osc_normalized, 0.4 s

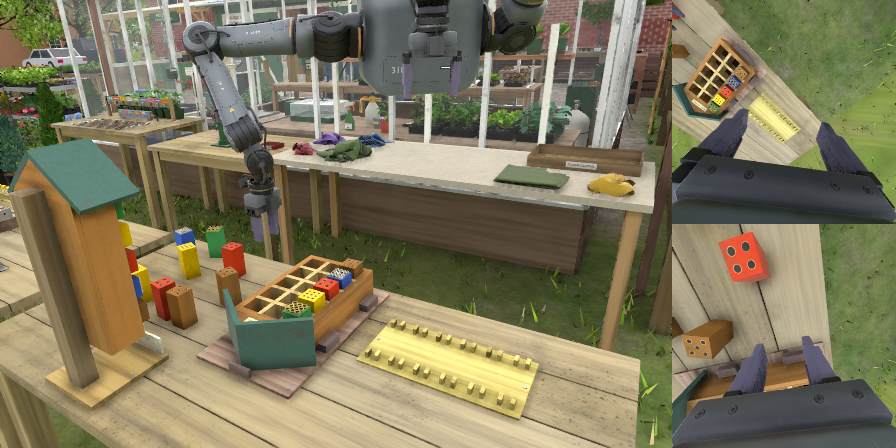R 180 -456 150, 0 0 -100, -78 63 0, 48. L 318 -40 527, 0 0 -100, 0 100 0, 94. Base. Camera 1383 -300 657, -93 3 -38, 5 100 -5

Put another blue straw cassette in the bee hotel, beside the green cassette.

[-0.324, -0.496, -0.011, 0.000, 0.003, -0.026, -0.03, 0.000, 0.000, 0.000, 0.000, 0.000, 0.000, -1.00, 0.000, 0.000, 0.000]
